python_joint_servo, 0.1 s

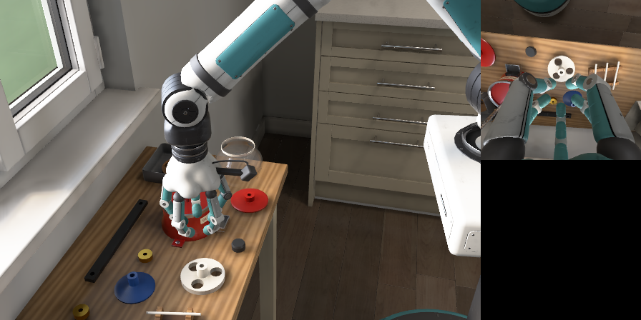R joints -15 32 99 0 49 -19, 591 143 151, 0 -1 -100, 83 56 -1, 38, tips 0 -27 146, 25 -8 146, 16 22 146, -16 22 146, -26 -8 147. Torso joints 654. Base. Camera 384 862 801, 14 -81 -57, -99 -14 -4
arm.servo_j([-0.263, 0.553, 1.736, -0.004, 0.854, -0.328])
arm.gripper.move(0.038)
arm.move_thumb(0.000, -0.027, 0.146)
arm.move_index(0.025, -0.008, 0.146)
arm.move_middle(0.016, 0.022, 0.146)
arm.move_ring(-0.016, 0.022, 0.146)
arm.move_little(-0.026, -0.008, 0.147)
torso.move(0.654)
base.move(0.000, 0.000, 0.000)

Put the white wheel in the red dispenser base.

arm.servo_j([-0.266, 0.627, 1.749, 0.002, 0.765, -0.329])
arm.move_index(0.025, -0.009, 0.147)
arm.move_middle(0.016, 0.022, 0.147)
arm.move_little(-0.026, -0.008, 0.146)
